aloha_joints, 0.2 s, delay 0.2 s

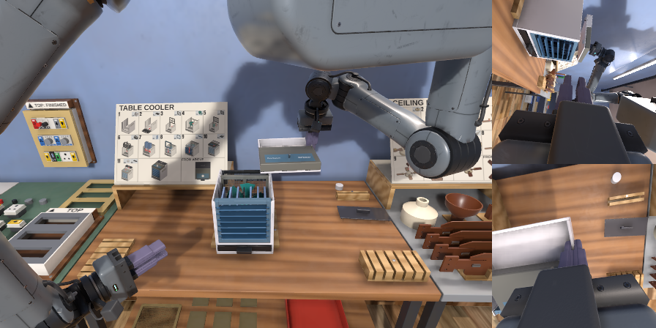R joints -10 0 1 119 -51 -97 71, 388 -210 260, 24 -10 -96, -37 -93 0, 3. L joints -12 51 -60 62 27 81 129, 202 299 169, 38 -92 7, -2 7 100, 11. Torso joints 682. Base. Camera -309 277 608, 84 -32 -44, -36 -93 -3
[-0.201, 0.891, -1.047, 1.087, 0.479, 1.409, 2.258, 0.12, -0.173, 0.001, 0.010, 2.069, -0.889, -1.694, 1.239, 0.04, 0.682, 0.000, 0.000, 0.000]

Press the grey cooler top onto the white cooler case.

[-0.201, 0.891, -1.047, 1.089, 0.479, 1.408, 2.258, 0.12, -0.104, 0.035, -0.299, 2.023, -0.871, -1.782, 1.531, 0.00, 0.682, 0.000, 0.000, 0.000]
